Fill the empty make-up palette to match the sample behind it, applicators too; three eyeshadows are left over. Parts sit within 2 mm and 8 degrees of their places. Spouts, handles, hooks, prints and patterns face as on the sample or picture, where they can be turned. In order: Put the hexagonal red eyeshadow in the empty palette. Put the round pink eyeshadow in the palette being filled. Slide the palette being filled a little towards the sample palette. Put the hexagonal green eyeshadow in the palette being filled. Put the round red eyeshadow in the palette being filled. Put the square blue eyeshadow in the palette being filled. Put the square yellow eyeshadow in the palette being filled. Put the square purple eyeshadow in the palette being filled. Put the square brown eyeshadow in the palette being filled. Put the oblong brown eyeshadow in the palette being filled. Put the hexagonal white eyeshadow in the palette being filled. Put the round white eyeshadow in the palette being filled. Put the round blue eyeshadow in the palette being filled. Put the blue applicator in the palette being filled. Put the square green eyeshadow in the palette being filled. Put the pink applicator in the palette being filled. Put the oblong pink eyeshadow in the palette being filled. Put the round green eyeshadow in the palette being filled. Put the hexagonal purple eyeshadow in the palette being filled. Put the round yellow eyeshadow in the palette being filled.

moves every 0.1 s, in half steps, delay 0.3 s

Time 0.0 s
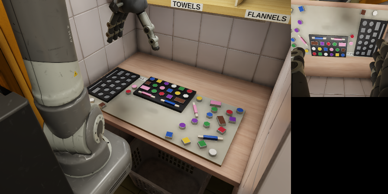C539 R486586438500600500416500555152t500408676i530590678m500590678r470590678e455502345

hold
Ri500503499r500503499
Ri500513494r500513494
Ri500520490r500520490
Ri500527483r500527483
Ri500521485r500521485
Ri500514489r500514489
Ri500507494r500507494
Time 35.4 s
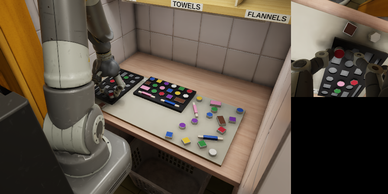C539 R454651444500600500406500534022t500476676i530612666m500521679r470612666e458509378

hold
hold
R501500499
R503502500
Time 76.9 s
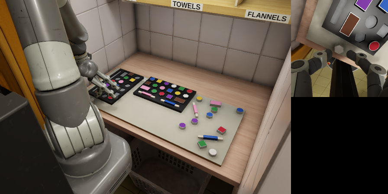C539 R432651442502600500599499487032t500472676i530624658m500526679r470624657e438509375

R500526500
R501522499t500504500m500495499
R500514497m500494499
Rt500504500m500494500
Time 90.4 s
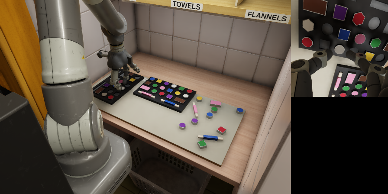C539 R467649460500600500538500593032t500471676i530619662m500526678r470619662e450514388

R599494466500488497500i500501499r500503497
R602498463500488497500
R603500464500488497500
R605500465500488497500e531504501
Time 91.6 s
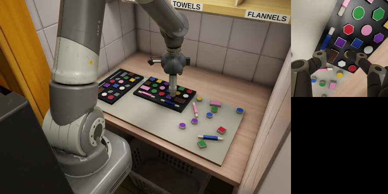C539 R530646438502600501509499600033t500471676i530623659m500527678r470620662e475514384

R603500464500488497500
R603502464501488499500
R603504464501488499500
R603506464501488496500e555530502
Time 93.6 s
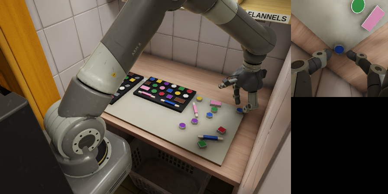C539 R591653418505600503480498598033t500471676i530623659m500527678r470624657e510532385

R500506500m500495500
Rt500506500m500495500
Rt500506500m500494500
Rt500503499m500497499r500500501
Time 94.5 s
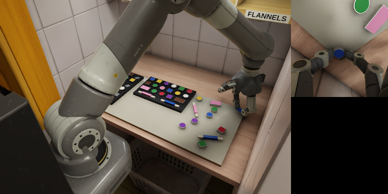C539 R591656418505600502480499598023t500475676i530620661m500521678r470621660e510533385

R457472515i500504497r500504497
R436478523
R418486533
R406490541500502500500
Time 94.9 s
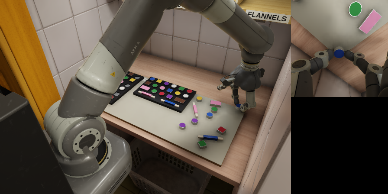C539 R588649419506600503480498598023t500475676i530615665m500521678r470614666e505528384

R403494544
R404498545
R406500547499500501500
R405500548
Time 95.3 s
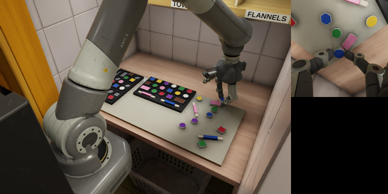C539 R569646427506600503481498598023t500475676i530618663m500521678r470618663e492521384

R407500551e451490515
R409500552499500501500
R409500555
R412500555
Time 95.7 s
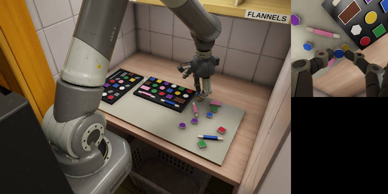C539 R547646437506600503481498598023t500475676i530619663m500521678r470618663e481517386

R412500558
R412500561
R414500562
R418500563500502500500
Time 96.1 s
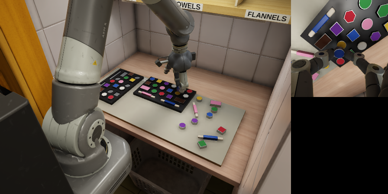C539 R527646449506600502481499598023t500475676i530619663m500521678r470618663e472516388

R419502565
R418504566
R418506569
R422510567
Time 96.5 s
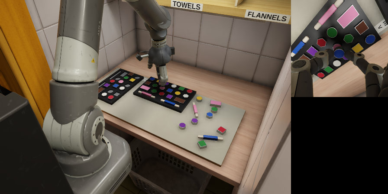C539 R508646463506600502482499598023t500475676i530619662m500521678r470618663e465518394

R433514561500500500500
R447516555
R465514538
R478512524
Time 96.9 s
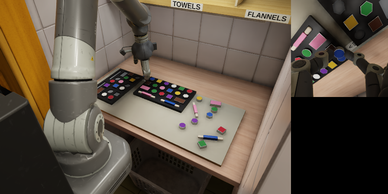C539 R490648478506600501482500598023t500475676i530619662m500521678r470618663e459523402

R491512510501500501500e489510512
R499514501e492508509
Re499502504
R501502499
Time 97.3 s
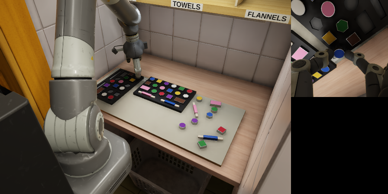C539 R482651485506600501482500598023t500475676i530619662m500521678r470618663e456527407

hold
hold
R501500499
R501502499
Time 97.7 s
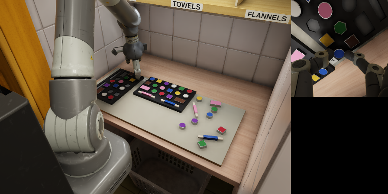C539 R482653485505600501482500598023t500475676i530619662m500521678r470618663e456527407

R500504500
Rt500502500m500497499
Rt500501500m500499500
R500500500t500499500m500501500
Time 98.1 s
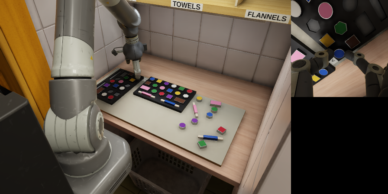C539 R482653485505600501482500598023t500475676i530619662m500521678r470618663e456527407

R500498500t500498500m500502500
R500496500t500497500m500502500
R501488499t500498500
R501480499t500504500i500506494m500497500r500506494
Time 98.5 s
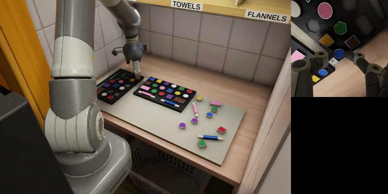C539 R482653485505600501482500598024t500475676i530619662m500522678r470618663e456527407

R505478491500502500500t500503499i500505495m500495498r500505495
R512480481500504500500t500503500i500505495m500497500r500506495
R525482463500506500500i500505496m500497499r500505496
R537484447501506501500t500502500i500503498m500497500r500502498
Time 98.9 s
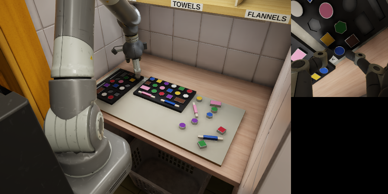C539 R483650485506600501482500598025t500474676i530620661m500522678r470620662e456525405

R548490430500506503500t500501500i500505495m500499500r500503497
R554494420499508501500t500502499i500501499m500497499r500499500
R557498417500508500500t500501500i500503497m500502500r500503498
R558498415501508501500
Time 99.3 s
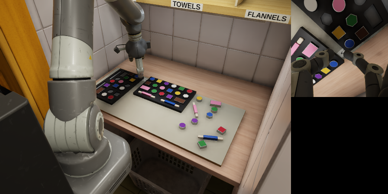C539 R489647476505600502486499599018t500477676i530621660m500518677r470622659e459519397

R557500414500508503500
R557500414499508501500m500501501
R557500417499508501500
R558500415500508500500
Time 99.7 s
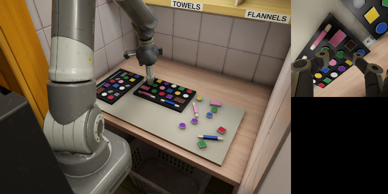C539 R502646457504600503493498600019t500478676i530624657m500519677r470625657e464513387

R558500415500508500500
R556500415500508503500
R557500417501508501500
R558500415500508500500
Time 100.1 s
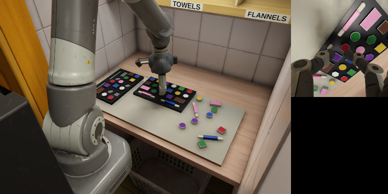C539 R515646438503600503499497600019t500478676i530625657m500520678r470625657e468510378

R558498415499508501500
R557500417499508501500
R558502415500508500500
R557504414501508501500
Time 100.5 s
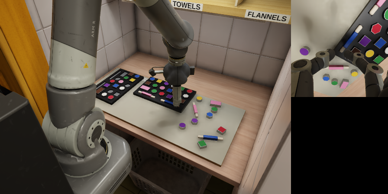C539 R528646419502600504505496600019t500478676i530625657m500520678r470625657e472508371

R556506415501508501500
R556510418500508500500
R549512428500508500500e528510502
R540514442500508500500
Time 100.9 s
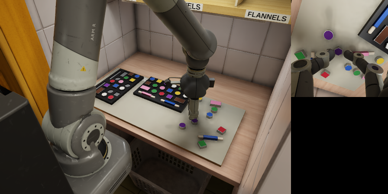C539 R541647400501600505511495599019t500478676i530625657m500520678r470625657e478508366

R528512461500506500500
R519510474
R508506488
R500502497
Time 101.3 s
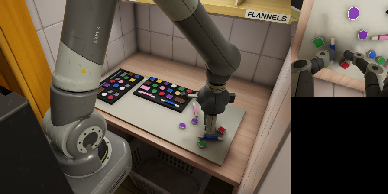C539 R551649386501600505516494599019t500478676i530625657m500520678r470625657e483510366

hold
hold
R501512501
R501524501500502500500
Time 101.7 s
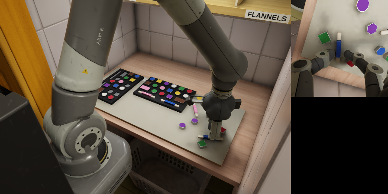C539 R553651383501600506517494598019t500478676i530625657m500520678r470625657e485511366

R500526500
R500520500t500504500m500495500
R500512500
R500506500t500504500m500494500
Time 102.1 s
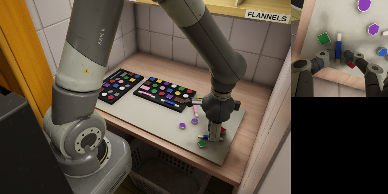C539 R553654383501600505518495598019t500478676i530625657m500520678r470625657e488512368

Rt500504500m500494499
Rt500504500m500494499
Rt500501500m500497499
R500500503t500502499i500496504m500496498r500495504
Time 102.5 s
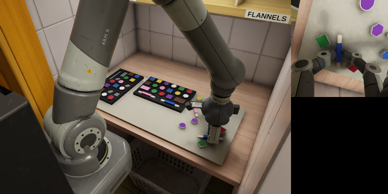C539 R553656383501600505518495598011t500481676i530625657m500515678r470625657e489513369

R501488501i500494505r500493506
R499474501t500503499i500493506r500493506
R490466505500504500500t500504499m500496499r500493505
R481468512500512500500i500495504
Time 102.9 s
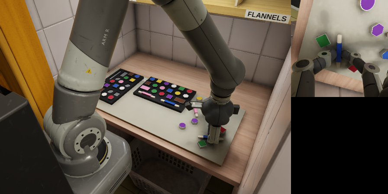C539 R553656383501600505518495598009t500481676i530623658m500513678r470622659e488512368

R466474526500524500500
R449478538499532501500t500503499r500499501
R433484550499536501500
R423492557500538500500
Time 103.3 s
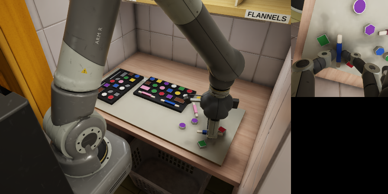C539 R550649385502600505525494597009t500482676i530616664m500514678r470614665e480509365

R421496560500538500500
R418498560499536501500
R418500560499536501500
R419500559500538503500
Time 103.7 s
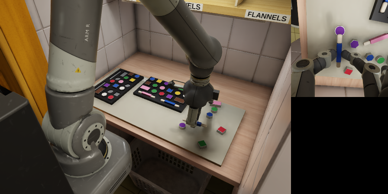C539 R535646396503600504551495586009t500482676i530615665m500514678r470614666e470506363

R421500560501538501500
R419500559501538501500
R418500560500538503500
R419500562500538503500
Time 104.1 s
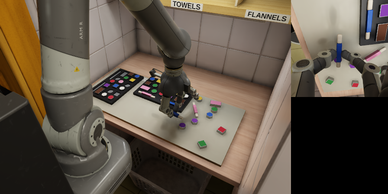C539 R517646410503600503573496568009t500482676i530614665m500514678r470614666e463505363

R421500560500538500500
R419500559500538500500
R419498559501536501500
R421500560501536501500
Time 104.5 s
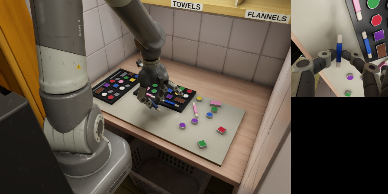C539 R498646423504600501590496544009t500482676i530614665m500514678r470614666e458505366

R419500559500538503500e468510533
R418500560500538503500
R418500560501538501500
R421500560501536501500
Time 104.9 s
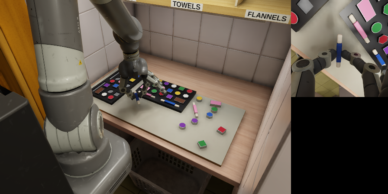C539 R480646436504600500599496516009t500482676i530614665m500514678r470614666e452507372

R421502560501536501500
R419504559501538501500
R419506559501538501500
R422510559501536501500
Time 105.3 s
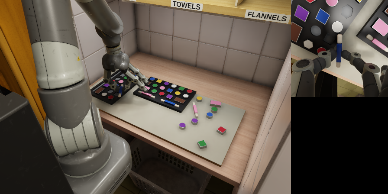C539 R461646450503600499599497487009t500482676i530614665m500514678r470614666e444510380

R432514551501536501500
R445516542501534501500
R463512529501526501500
R477512517501516501500
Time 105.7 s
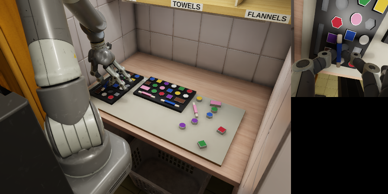C539 R443648463503600498591497459009t500482676i530614665m500514678r470614666e434516389

R490512508501508501500
R499512501
hold
hold
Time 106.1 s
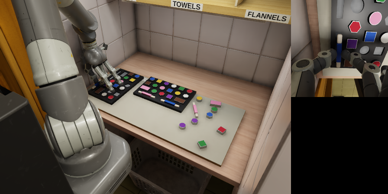C539 R436651468502600498582497443009t500482676i530614665m500514678r470614666e430520393

hold
R500500500
hold
R500504500500504500500
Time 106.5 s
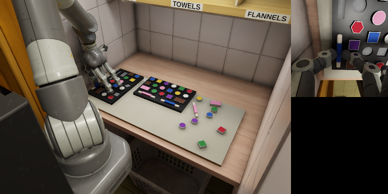C539 R436652468502600498582498443009t500482676i530614665m500514678r470614666e430520393

R501506499500506500500
hold
R500502500t500502499m500497499
R500500500t500501500m500499500
R500498500t500499500m500501500
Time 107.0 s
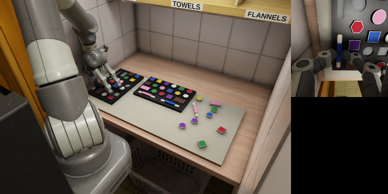C539 R436653468502600498581497441009t500482676i530614665m500514678r470614666e430521394

R500496500t500498500m500502500
R500494500t500497500m500503500
R500488500m500502500
R501482499t500497500i500503498m500504500r500503498
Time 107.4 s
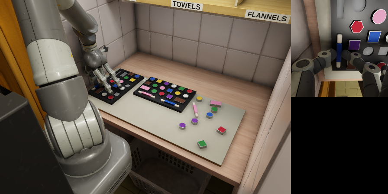C539 R436653468502600498581497441011t500481676i530614665m500515679r470614666e430520394

R508478491500502500500t500491500i500506495m500510500r500507495
R518480484500506500500t500493500i500507494r500508494
R535482470500510500500i500505496r500506495
R552486455500512500500i500503497r500504496
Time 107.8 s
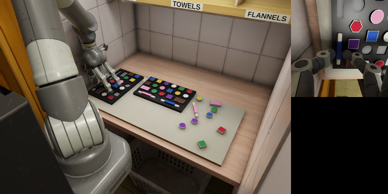C539 R436650468502600498581498441017t500478676i530617664m500518679r470615665e431519391

R567490442500512500500i500505496
R578494433500512500500i500504496r500504496
R580496430500514500500r500503497
R580498430499514499500
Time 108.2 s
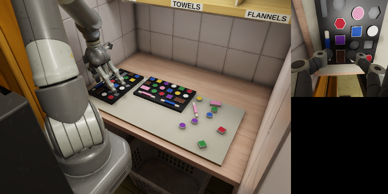C539 R445647460501600499576498435031t500472676i530620661m500526679r470621660e436513384

R582500428499514499500
R580500430499514499500r500503497
R582500428499514499500r500503497
R580500430499512499500r500503497
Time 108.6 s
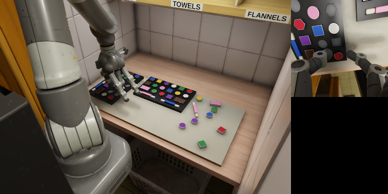C539 R463646445501600499569498427032t500472676i530624657m500526679r470620662e445508375

R580500430500512500500r500503497
R582500431500514500500r500503497
R582500431499514499500
R580500430499514499500r500505496
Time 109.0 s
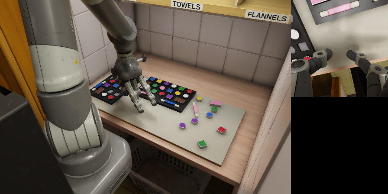C539 R482646429501600499561499421032t500472676i530624657m500526679r470617663e452505367

R580500430499514499500
R582500431499514499500r500506495
R582500431499514499500r500505496
R580500430499514499500r500504496
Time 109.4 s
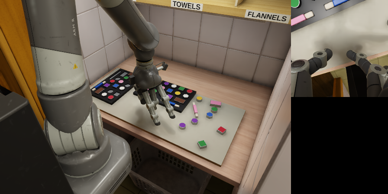C539 R500646413500600499552499414032t500472676i530624657m500526679r470617663e458504362

R582502428499514499500e517506520
R583504430499514499500
R582506431499512499500
R579510431499512499500
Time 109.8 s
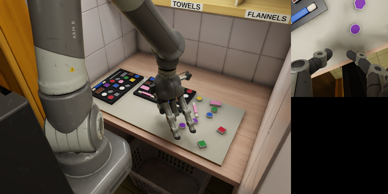C539 R518646397500600499542499409032t500472676i530624657m500526679r470623659e462505363

R569512439499514499500
R556514451499514499500
R539514466499510499500
R525510479499506499500
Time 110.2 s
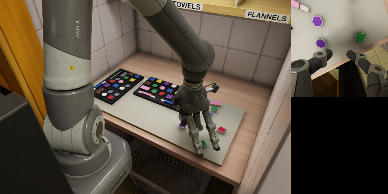C539 R536648382500600499533499406032t500472676i530624657m500526679r470624657e470508371

R511506491
hold
hold
hold
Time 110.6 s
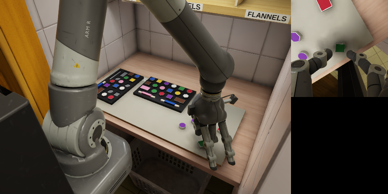C539 R544650375499600498526498404032t500472676i530624657m500526679r470624657e476511375

R500512500
R500524500
R500526500
R499522501t500505500m500494500
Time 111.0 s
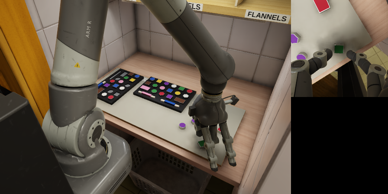C539 R544651375500600498527498404032t500472676i530624657m500526679r470624657e476511375

R499512501501502499500t500506500
R500506500t500506500m500493500
Rt500506499m500493499
Rt500503499i500499501m500495498r500499501
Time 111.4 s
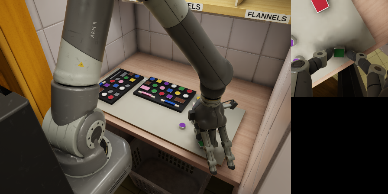C539 R544656375500600498526498404027t500474676i530624657m500524679r470624657e479513378

Ri500495504r500495504
R500500500i500494505r500494505
R500488500i500494505r500494505
R500472500t500503499i500495504r500495504
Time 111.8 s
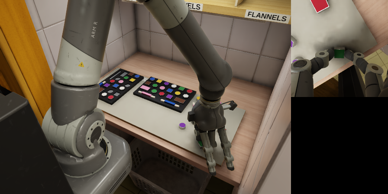C539 R544656375500600499526499403022t500476676i530624657m500521679r470624657e479513378

R492466506500498500500i500495504r500495504
R482468516500494500500
R467472530500488500500
R452478543499486501500
